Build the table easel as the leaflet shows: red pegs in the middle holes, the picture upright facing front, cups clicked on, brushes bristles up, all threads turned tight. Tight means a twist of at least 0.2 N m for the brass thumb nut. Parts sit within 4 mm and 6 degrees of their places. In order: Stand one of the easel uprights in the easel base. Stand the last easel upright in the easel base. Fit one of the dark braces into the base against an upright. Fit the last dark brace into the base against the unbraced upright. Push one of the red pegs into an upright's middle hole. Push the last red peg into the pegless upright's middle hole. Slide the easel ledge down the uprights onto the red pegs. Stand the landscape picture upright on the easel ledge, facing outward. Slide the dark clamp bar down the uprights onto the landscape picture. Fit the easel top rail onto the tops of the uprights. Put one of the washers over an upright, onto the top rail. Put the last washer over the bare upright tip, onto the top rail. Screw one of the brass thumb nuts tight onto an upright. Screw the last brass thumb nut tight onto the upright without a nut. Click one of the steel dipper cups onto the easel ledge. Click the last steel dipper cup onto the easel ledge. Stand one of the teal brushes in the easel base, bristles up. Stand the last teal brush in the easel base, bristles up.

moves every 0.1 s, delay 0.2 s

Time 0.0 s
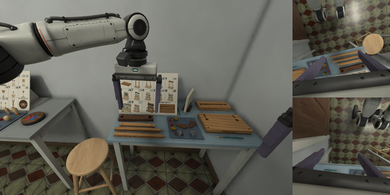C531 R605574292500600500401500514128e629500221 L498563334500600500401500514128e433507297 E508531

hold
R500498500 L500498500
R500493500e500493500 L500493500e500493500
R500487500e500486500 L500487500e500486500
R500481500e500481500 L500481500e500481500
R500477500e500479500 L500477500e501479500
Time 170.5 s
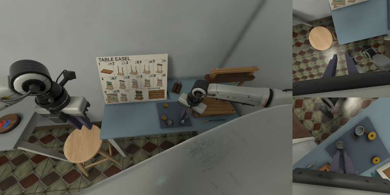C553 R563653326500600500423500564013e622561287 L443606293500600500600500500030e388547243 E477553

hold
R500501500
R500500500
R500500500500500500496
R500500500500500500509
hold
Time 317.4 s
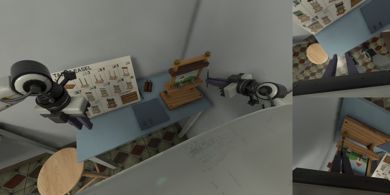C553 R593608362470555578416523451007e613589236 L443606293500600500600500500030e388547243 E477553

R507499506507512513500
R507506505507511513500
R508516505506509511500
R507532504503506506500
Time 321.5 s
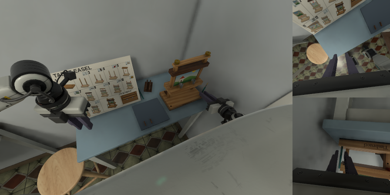C553 R600640364479535592402500478022e591602232 L443606293500600500600500500030e388547243 E477553

R472491490500486494500
R466490491501484493500
R463489491502484492500
R460490490502484492500
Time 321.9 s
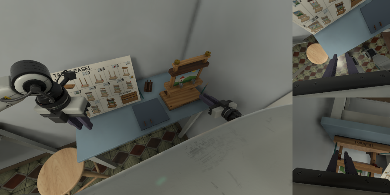C553 R593636357470537588406507465022e594599226 L443606293500600500600500500030e388547243 E477553

R460490490502484491500
R460491489502484491500
R458491488503483492500
R457490488503483492500
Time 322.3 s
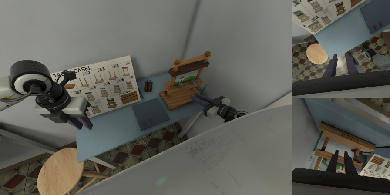C553 R576631353454539580419520444022e598597225 L443606293500600500600500500030e388547243 E477553

R458490489504484492500
R458490489504485492497
R459491488504485491500
R461492488505484491500
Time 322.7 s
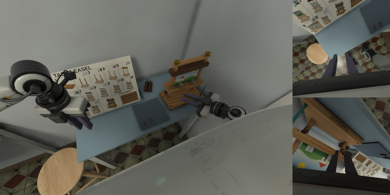C553 R557627348441543569439532428022e602595227 L443606293500600500600500500030e388547243 E477553

R462492489505484492500
R463492489505485492500
R464492489506485491500
R464493490506485491500
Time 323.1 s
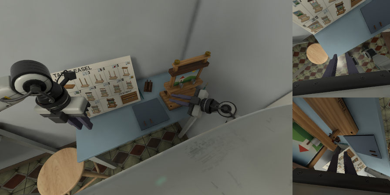C553 R539623343432547557463545419019e605595232 L443606293500600500600500500030e388547243 E477553

R465493491506485491500
R468494492506485491500
R471495492506485492500
R473497493506486492497
